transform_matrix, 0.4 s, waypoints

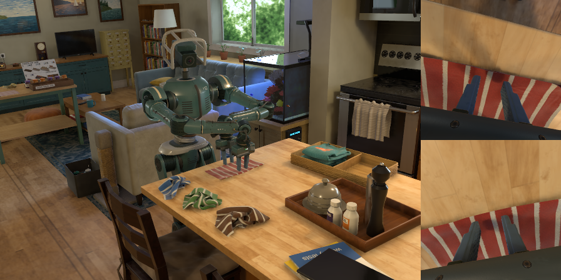R 500 4 27, -9 0 -100, 2 -100 0, 34. L 392 1 25, 10 -2 -99, -2 100 -2, 34. Base. Camera 1977 -1176 843, -78 53 -33, 57 82 -5
right matrix: 0.995 0.021 -0.095 0.500 0.021 -1.000 0.003 0.004 -0.095 -0.005 -0.995 0.027; gripper: 0.034
left matrix: -0.995 -0.019 0.099 0.392 -0.020 1.000 -0.015 0.001 -0.099 -0.017 -0.995 0.025; gripper: 0.034
base: 0.000 0.000 0.000

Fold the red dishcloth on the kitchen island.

right matrix: 0.996 0.020 -0.087 0.501 0.020 -1.000 -0.002 0.005 -0.087 0.000 -0.996 0.013
left matrix: -0.995 -0.018 0.099 0.392 -0.020 1.000 -0.019 0.001 -0.099 -0.021 -0.995 0.013
